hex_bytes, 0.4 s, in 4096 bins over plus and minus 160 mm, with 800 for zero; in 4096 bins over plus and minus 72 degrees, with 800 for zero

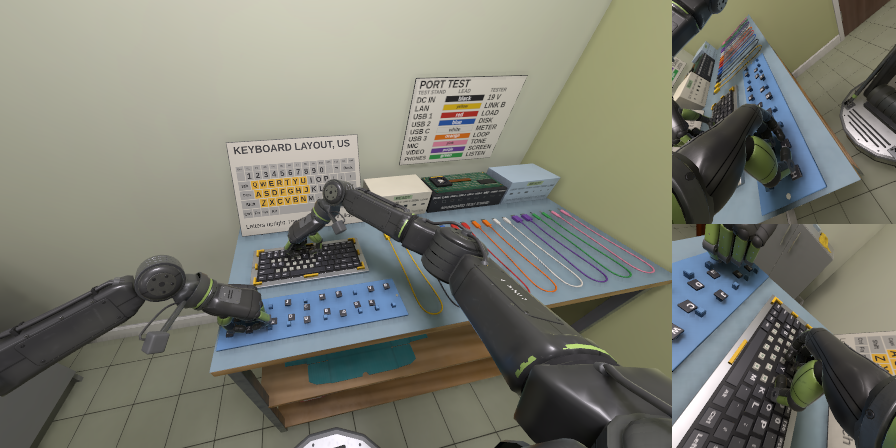R -92 501 454, 1 100 1, -98 1 -19, 14, tips 18 27 107, 17 68 108, 6 43 71, -10 41 62, -22 40 56. L -192 509 237, 0 100 -1, -98 0 -18, 4, tips 18 -33 106, 18 -59 108, 6 -43 72, -10 -40 63, -21 -39 57. Base. Camera 514, 0 64 77, 100 0 0

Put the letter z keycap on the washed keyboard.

7EE7667E88477C7800D9B8008008008008008008097FD8138017FE81C8007FB82980080D7F3800800800FF68007D27F080B82F7EC8017FE7CA8018007CB7FB7FC7E4800800800
